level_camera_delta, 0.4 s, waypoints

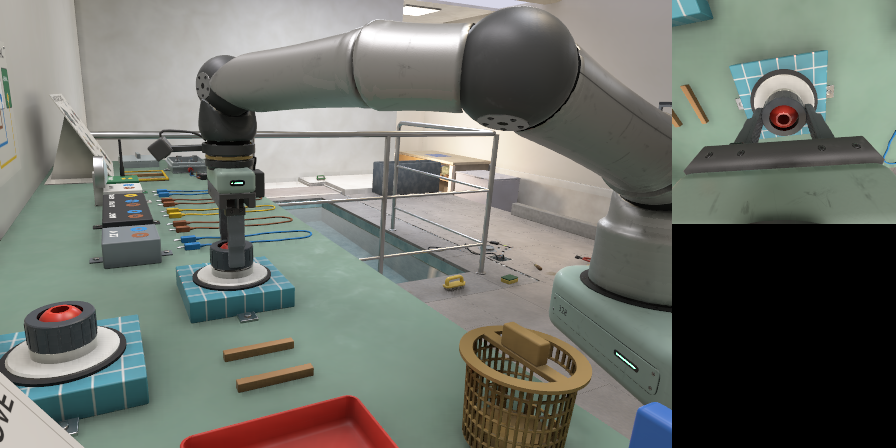R -141 214 639, 0 100 0, -37 0 93, 58. Camera 283, 1 26 97, 100 -3 0

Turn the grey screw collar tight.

R500500499501593500494
